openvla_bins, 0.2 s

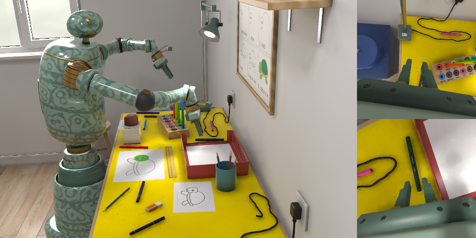R 109 66 1904, 31 90 30, -9 34 -93, 27. L -45 -248 2231, 56 80 21, -15 35 -92, 23. Base. Camera 769, -4 -94 -35

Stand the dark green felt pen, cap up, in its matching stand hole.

133 143 133 128 128 128 63 128 128 128 128 128 128 54 128 128 128
